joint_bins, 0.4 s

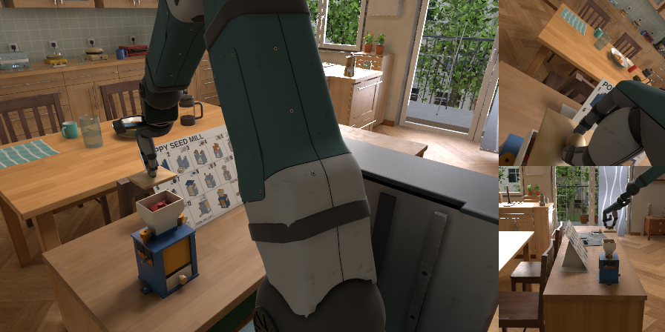R joints 108 22 105 16 -1, -104 -556 1129, -1 0 -100, -30 -95 0, 8, tips 16 30 124, 15 62 125, 7 45 63. Torso joints 739. Base. Camera 276 115 1474, -66 -62 -42, -69 73 1

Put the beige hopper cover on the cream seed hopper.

128 132 123 135 129 0 128 128 128 128 128 128 128 128 128 128 128 128 128
